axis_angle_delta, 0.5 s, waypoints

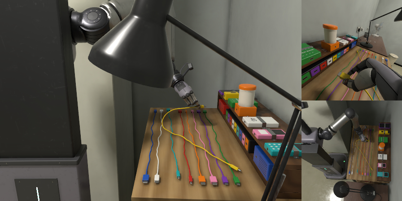R 144 -529 99, 2 -59 -81, -100 -3 0, 5, tips 14 27 105, 13 52 106, 6 38 53, -8 37 47. Base. Camera -808 -349 392, 96 1 -28, 0 -100 -1

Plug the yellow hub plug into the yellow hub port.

position: -8.6 -7.0 -4.2; rotation: 0.08 -0.05 -1.00 1.9; gripper: 0.0; thumb: 0.1 1.7 -0.6; index: 0.3 -1.7 -0.7; ring: 0.0 0.0 0.0
base: 0.0 0.0 0.0
